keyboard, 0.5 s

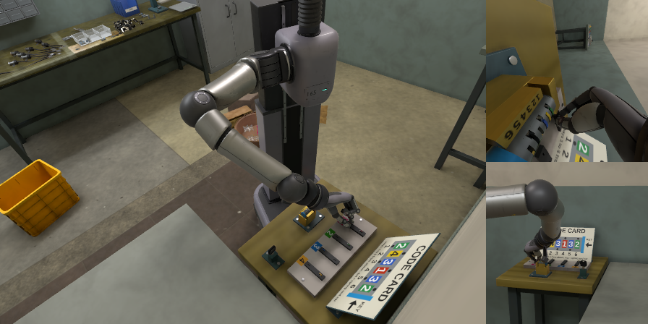R 203 666 426, 42 79 -45, 81 -10 57, 0, tips 12 31 105, 14 46 105, 6 36 61, -8 34 55. Base. Camera 695, -8 70 71, 99 11 0

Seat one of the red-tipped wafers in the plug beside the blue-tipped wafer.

> index 0 -1 -1 middle 0 0 -1 ring 0 0 -2
